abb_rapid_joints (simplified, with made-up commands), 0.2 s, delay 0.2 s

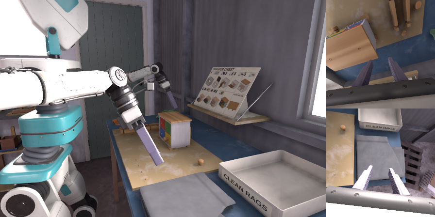R joints 104 79 -100 129 -112 80 50, 452 -362 183, 45 -14 -88, 0 -99 15, 55. L joints 80 40 -65 81 64 -87 35, 647 263 205, 42 0 -91, 1 100 0, 52. Torso joints 365. Base. Camera 389 -874 448, 16 96 -22, 99 -16 0
T_ROB_R: MoveAbsJ [103.5,79.1,-100.0,128.9,-112.0,80.0,49.6], v10, fine, tool0;
T_ROB_R: g_MoveTo 54.5;
T_ROB_L: MoveAbsJ [79.8,39.7,-64.6,80.8,63.9,-86.7,35.2], v10, fine, tool0;
T_ROB_L: g_MoveTo 52.2;
Set_torso [365.4];
Set_base [0.0,0.0,0.0];

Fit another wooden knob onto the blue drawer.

T_ROB_R: MoveAbsJ [103.5,79.3,-100.0,129.1,-112.1,80.0,49.6], v300, fine, tool0;
T_ROB_L: MoveAbsJ [79.9,39.7,-64.6,81.0,64.0,-86.9,35.3], v300, fine, tool0;
Set_base [30.8,2.9,10.2];
